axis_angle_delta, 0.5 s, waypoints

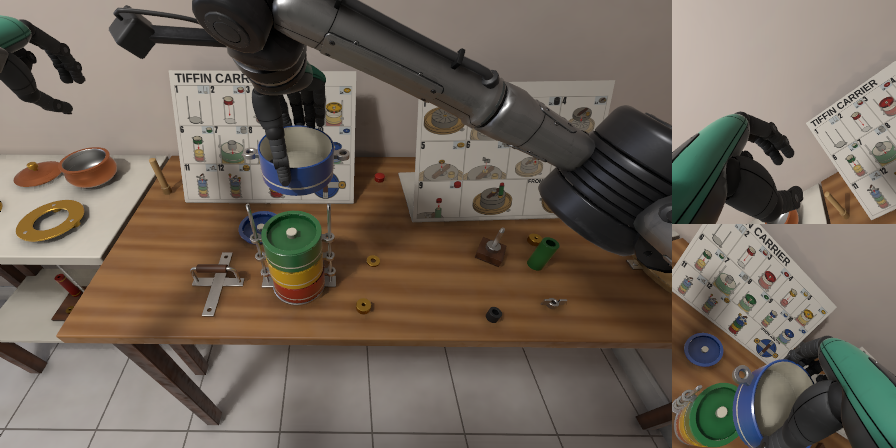R 483 64 303, 0 -7 -100, 100 1 0, 94, tips 15 -12 123, 20 97 126, 4 99 125, -12 96 122, -28 92 108. L 556 377 350, 52 -1 -85, -85 0 -52, 32, tips 15 -23 124, 24 -70 125, 6 -70 125, -10 -40 66, -21 -39 60. Base. Head 0 42. Camera 113 2 541, 70 0 -72, 0 -100 0

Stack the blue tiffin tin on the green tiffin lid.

right position: 0.0 -0.2 0.1; rotation: -0.12 -0.05 0.99 0.5; gripper: 7.9; thumb: -0.2 2.0 0.4; index: 0.1 -0.8 0.2; middle: 0.0 -1.3 0.0; ring: 0.0 -0.5 0.1
left position: 0.0 -0.2 0.1; rotation: 0.38 0.14 -0.91 0.1; gripper: 3.3; thumb: 0.0 0.1 0.0; index: 0.0 0.0 0.0; middle: 0.0 -0.1 0.0; ring: 0.0 0.0 -0.1; little: 0.0 0.0 0.0
base: -0.5 1.9 0.0
